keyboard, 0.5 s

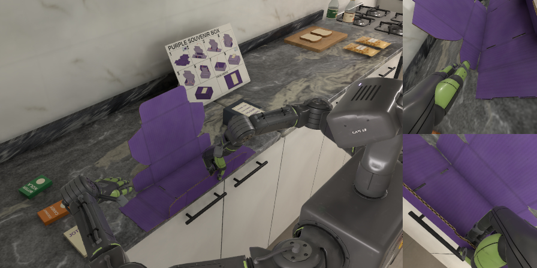R 50 816 936, 13 99 -9, -80 16 57, 0, tips 16 36 123, 20 49 125, 4 48 123, -12 45 120, -28 49 110. L -263 812 779, -3 99 10, -22 9 -97, 29, tips 55 -104 74, 27 -143 97, 4 -153 102, -17 -145 97, -39 -123 85. Base. Camera 1759, 0 57 82, 100 0 0

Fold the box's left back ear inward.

L> d17 f22 w45 e6 j1
